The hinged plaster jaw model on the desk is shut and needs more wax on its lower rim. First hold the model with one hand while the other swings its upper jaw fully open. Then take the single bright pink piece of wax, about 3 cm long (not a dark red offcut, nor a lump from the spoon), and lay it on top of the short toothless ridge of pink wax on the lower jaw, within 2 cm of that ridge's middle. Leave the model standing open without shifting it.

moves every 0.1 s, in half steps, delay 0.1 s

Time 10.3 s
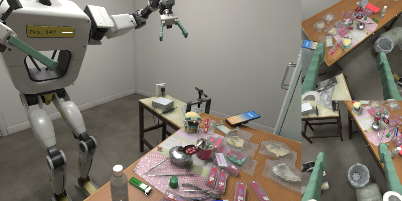C521 R420526385568566532553485417124e310499322 L531503490514566426401514494124e474474603

hold
R500504500 L500504500
R500512500e507522500 L500512500e496502502
R500524500e511540498 L500524500e494506501
R500534500e512550497 L501534498e492514501
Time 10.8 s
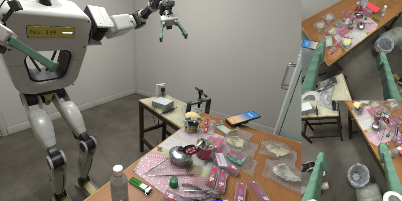C521 R420528385568566532553485417124e310501322 L531505490514566426401514494124e474474603

R500542500e512556497 L501542498e492522501
R500550500e511562498 L500550500500500500500e492526501
R500546500e510556497 L500546500e492526501
R500544500502500501500e510552497 L500544500e494528501
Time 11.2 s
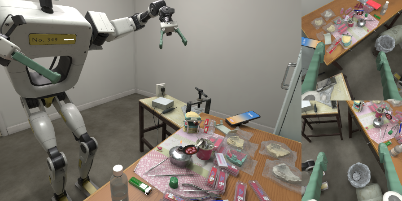C521 R420538385568566532553485417124e312513322 L531515490514566426401514494124e472478603

R500538500e510546497 L500538500e496528499
R503538500e508546496 L500538500e496526499
R500542500e508544496 L500538500e496526499
R501548498502500501500e505546496 L500540500e496528499
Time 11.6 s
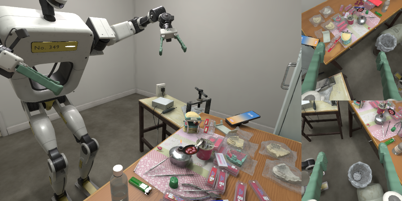C521 R421546385568566533553486416124e314523321 L531524489514566426401514494124e471484604

R502552497e505548496 L500544500e496530499
R502556497502500504500e505550496 L500544500e496532499
R501548498502500504500e506542495 L500538500e497528498
R504544498e506540495 L500534500e495526496
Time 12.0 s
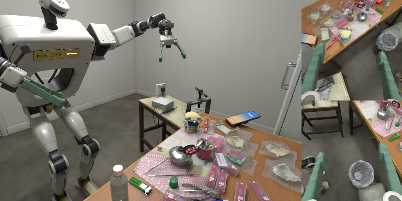C521 R421557385567567534554489416124e315534321 L531533489514566426401514494124e470491604

R502550497503500502500e506544495 L500540500e495528496
R502558497e505552496 L500546500e494532498
R502558497502500504500e506552495 L500544500e494532498
R504554498502500504500e508548496 L500538500e494530498
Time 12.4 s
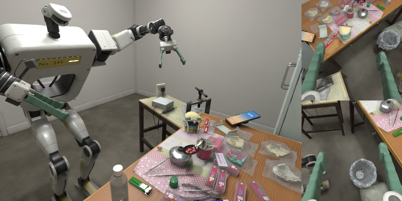C521 R421569384565567535554491416124e316543320 L531542489514566426401514494124e469497603

R504550498503500502500e506546495 L500538500e495526496
R504554498503500502500e505550494 L500540500e494528495
R504560495502500504500e508552493 L500540500e491530496
R504558495502500504500e509552494 L500538500e491530496
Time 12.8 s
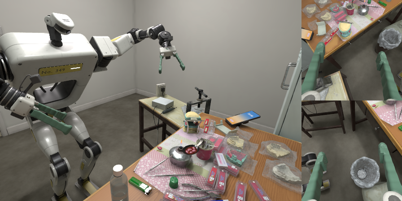C521 R422580384564568536554494416124e317554319 L531550489514566426401514494124e467503603

R504548498503500502500e509546492 L499532502e491528496
R503534500e509536492 L499522502e488522496
R501518498e506520495 L499510502e490508497
Le496498499
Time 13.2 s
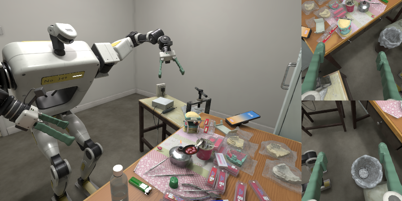C521 R423589383563568537554496416124e319564317 L531556490514566426401514494124e465509602

hold
hold
R500504500
hold
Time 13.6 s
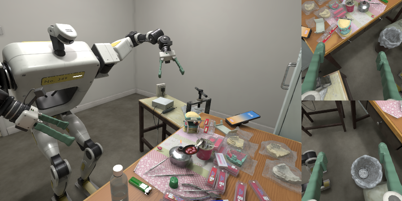C521 R423589383563568537554496416124e319564317 L531556490514566426401514494124e464509602

R506502502500502500500 L503502500497500500500
R517502508 L510504500497498500500
R537504517502504497500e538508499 L521510498493496502500
R558508526503508492500e553508499 L532516497489496504500
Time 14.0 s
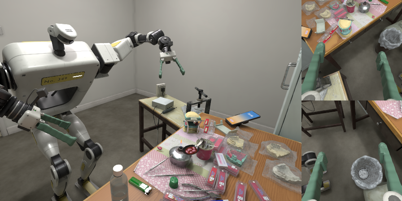C521 R427590385564568537553496415124e324565317 L533557490514564425401513492124e465510602

R576510535503512490500e578518503 L543522492486494505500
R593510542504514488500e599534511 L548528489486494505500
R601512545505514486500 L550534480485494506500
R603512547505514486500 L548536473485496506500
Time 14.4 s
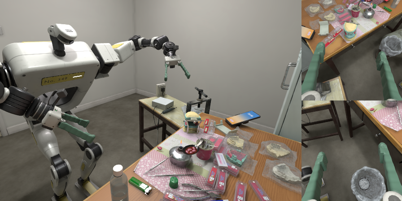C521 R443592392571562533546495411124e337569318 L541561488515558420401508488124e470516601

R603510547505516486500 L540536467488498506500
R604510545505516486500 L534534461492500504500
R601512545505516486500 L529536454494500505500
R601512545504516485500 L524536451496502505500
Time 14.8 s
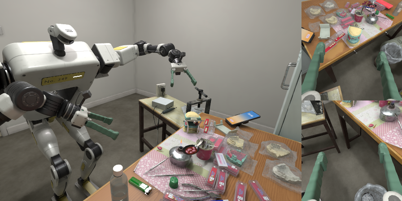C521 R467594403580553526534495406124e364582329 L550570479512552415401502487124e483528596

R603510547505516484500 L521532448498502503500
R604510545506514485500e554564568 L518530446499504504500
R602510544506514485500e547560570 L512528444500504503500
R602510544505516484500e542556574 L509528442502506501500
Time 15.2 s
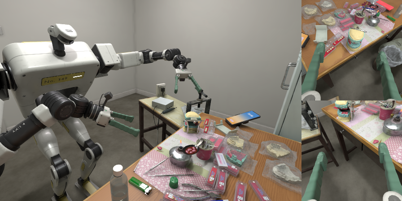C521 R486596411587545521525495403124e374591339 L554576469508551414401499490124e492542590

R601510545505516484500 L504524441503506500468
R602510544506516485500 L501522438504506501500
R601512543506516485500 L499522437506508499500
R601512543504516485500 L497520438506508499500
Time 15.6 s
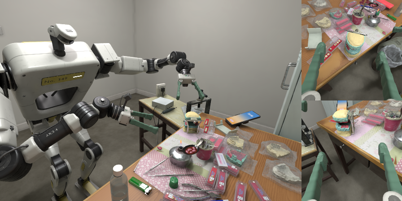C521 R511599422593535511513498401124e388600357 L555581454503553415400499496110e504560573

R596508539504514485500 L494518441506508499500
R585506536504512485500 L494514448506506499500
R565506526504510488500 L495510459506504499500
R544502518503508492500 L498506473504504498500
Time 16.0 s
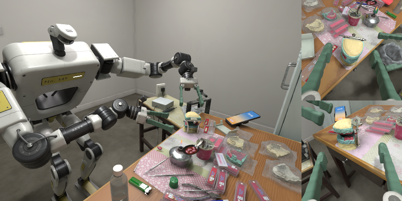C521 R527601430596528504505499400124e398597367 L554584444500556417400499500092e509564563

R526500509 L498504486
R512500504500502497500 L499500494
hold
L500500500
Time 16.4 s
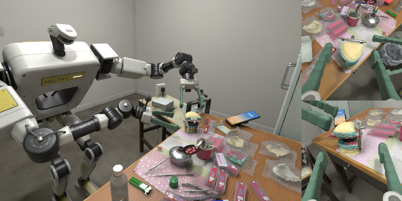C521 R532601432597525502502500400124e402595372 L553585441499557418400500502092e511564558

hold
R503500500500500500482 L500502497
R510502500 L499504494
R523506502500502500500 L498508489
R536510505501504498500 L499512482
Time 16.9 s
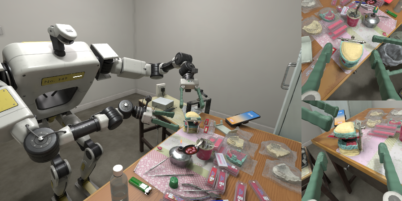C521 R533601432597525502502500400120e403595373 L553585441499557418400500502092e511564558

R545514506501504498500 L498516476
R549516504500504500500 L498518473
R550514503500504500500 L499518474
R546512502 L499516474
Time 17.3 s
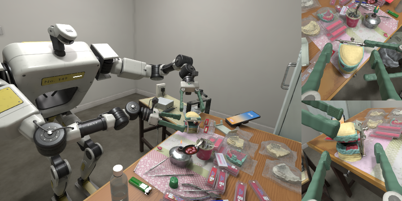C521 R542604432597524499499500400106e407593380 L553588436499557418400500502092e512566555

R539512501500502500500 L500516477
R533510500 L500514480
R524508501 L499512484
R517506500 L498506489
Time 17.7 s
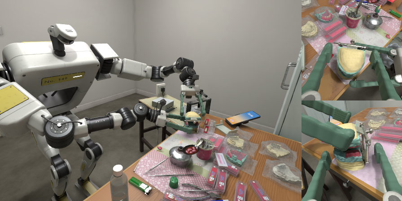C521 R551607433597524497497500400106e412590388 L553592431499557418400500502092e513568551

R510504500 L499504494
R503500500
hold
hold
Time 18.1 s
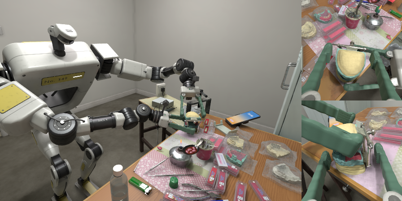C521 R553607433597524497497500400106e413589391 L553593429499557418400500502092e513569550

R500500500500500500475
hold
hold
hold
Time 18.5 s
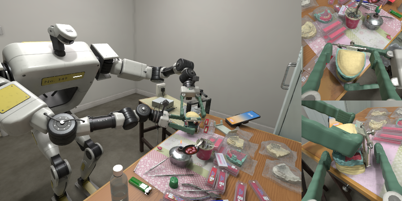C521 R553607433597524497497500400103e413589391 L553593429499557418400500502092e513569550

hold
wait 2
R501500498500500500495
hold
hold
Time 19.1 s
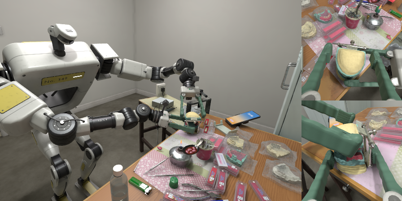C521 R553607433597524498498500400086e413589390 L553593429499557418400500502092e513569550

hold
hold
L501498498500500500477
L501498496
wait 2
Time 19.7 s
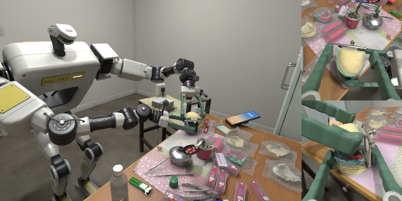C521 R553607433597524498497500400085e413589390 L553593429499557418400500502083e513569550

hold
hold
L500500500500500500495
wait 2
L500498500503500500500
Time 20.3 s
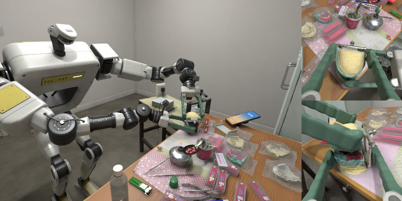C521 R553607433597524498498500400085e413589390 L553593429499557418400500502073e513569550

L500494497506500499500
L500490493510500500500
R500502500 L500486490513500500500
L499482484516500499500e519458462
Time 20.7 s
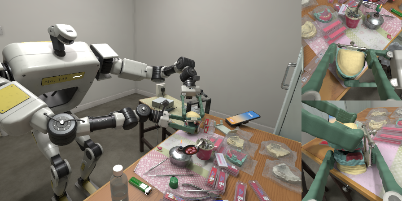C521 R553607432597524498497501400085e413589390 L553592428498561421400500502073e514567547

L499482482518500499500e519446457
L498482479520500500500e519442452
L498488476520498500500e517444448
L499494474520498500500e513446445
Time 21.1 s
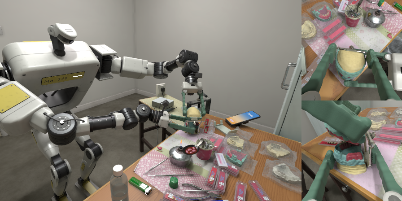C521 R553607432597524497497501400085e413589390 L553589426498571429400500502073e518557538

L499498472520500500500e510444443
L499504474521500498500e507448440
L499510474521500498500e503450440
L500514477520500500500e500452440
